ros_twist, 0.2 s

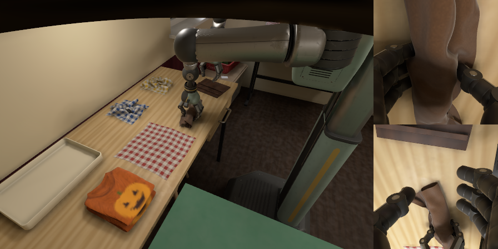R 499 -163 922, 9 -1 -100, -100 3 -9, 50, tips 0 -34 145, 23 33 147, 0 33 147, -23 33 147. L 514 55 797, -1 0 -100, 100 10 -1, 48, tips 0 30 144, 23 -26 146, 0 -35 147, -23 -32 146. Base. Camera 173 842 1446, 32 -70 -64, -91 -42 1

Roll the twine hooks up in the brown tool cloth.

right_twist: {linear: {x: 0.000, y: 0.000, z: 0.000}, angular: {x: 0.00, y: 0.00, z: 0.00}}
right_gripper: {position: 0.050}
right_thumb: {thumb_x: 0.000, thumb_y: 0.000, thumb_z: 0.000}
right_index: {index_x: 0.000, index_y: 0.000, index_z: 0.000}
right_middle: {middle_x: 0.000, middle_y: 0.000, middle_z: 0.000}
right_ring: {ring_x: 0.000, ring_y: 0.000, ring_z: 0.000}
left_twist: {linear: {x: 0.000, y: 0.000, z: 0.000}, angular: {x: 0.00, y: 0.00, z: 0.00}}
left_gripper: {position: 0.033}
left_thumb: {thumb_x: 0.000, thumb_y: 0.000, thumb_z: 0.000}
left_index: {index_x: 0.000, index_y: 0.000, index_z: 0.000}
left_middle: {middle_x: 0.000, middle_y: 0.000, middle_z: 0.000}
left_ring: {ring_x: 0.000, ring_y: 0.000, ring_z: 0.000}
cmd_vel: {linear: {x: 0.000, y: 0.000}, angular: {z: 0.00}}
